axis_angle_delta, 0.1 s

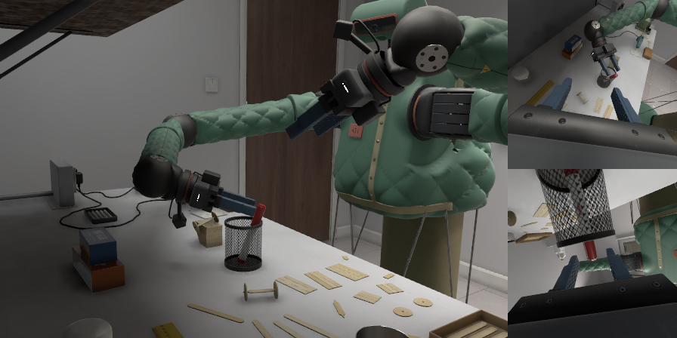R 660 156 130, -82 48 -30, -50 -86 0, 50. L 690 382 309, 28 -77 -57, -94 -34 0, 71. Camera 1122 908 353, -53 -84 -16, -85 53 1

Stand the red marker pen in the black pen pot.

right position: 2.6 -2.4 2.8; rotation: 0.51 -0.84 0.16 0.1
left position: 0.0 0.0 0.0
